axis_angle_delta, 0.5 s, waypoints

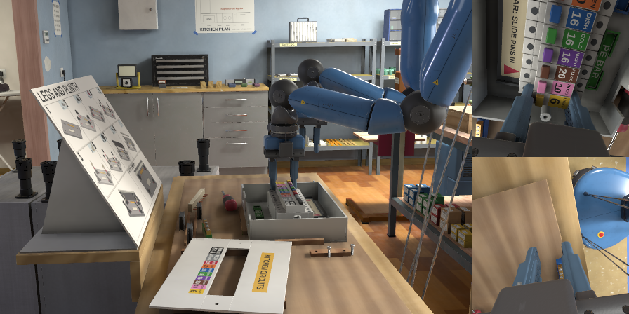R 363 -226 116, 0 0 -100, -100 7 0, 29. L 472 18 74, 1 0 -100, 100 1 1, 41. Base. Camera 646 1301 414, -4 -98 -20, -100 5 -1

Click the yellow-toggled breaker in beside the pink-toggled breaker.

right position: 0.2 0.0 -0.1; rotation: 0.20 0.98 0.02 0.1
left position: -0.1 0.0 -2.0; rotation: -0.23 0.41 -0.88 0.7; gripper: 3.1
